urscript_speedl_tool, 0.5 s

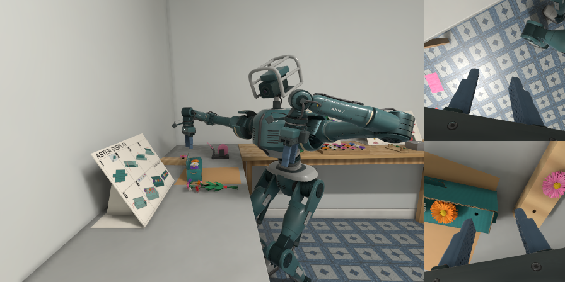R -153 271 1278, -2 100 0, -47 0 88, 53. L 254 213 693, -10 99 11, 69 -1 72, 40. Base. Camera 416, -1 19 98, 100 4 0

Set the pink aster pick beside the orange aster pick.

speedl(in_tool([0.004, 0.195, 0.030, 0.00, -0.02, 0.83]), a=5) # right
rq_move(116) # right
speedl(in_tool([0.000, 0.000, 0.000, 0.00, 0.00, 0.00]), a=5) # left
rq_move(161) # left
set_base([0.000, 0.000, 0.000])
